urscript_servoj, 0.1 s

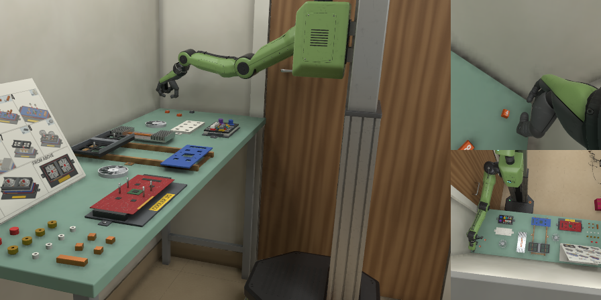R joints 54 14 45 -60 -3, 739 -336 65, 0 -17 -99, 99 -15 3, 14, tips 17 26 106, 17 68 107, 7 43 74, -10 40 66. Torso joints 672. Base. Camera -93 1656 454, 26 -92 -28, -96 -28 3
servoj([0.9340, 0.2367, 0.7780, -1.0467, -0.0494])
rq_move(217)
set_thumb([0.017, 0.026, 0.106])
set_index([0.017, 0.068, 0.107])
set_middle([0.007, 0.043, 0.074])
set_ring([-0.010, 0.040, 0.066])
set_torso([0.672])
set_base([0.000, 0.000, 0.0000])

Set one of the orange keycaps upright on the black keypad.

servoj([0.9369, 0.2375, 0.7794, -1.0509, -0.0496])
set_torso([0.665])
set_base([0.000, 0.000, 0.0002])
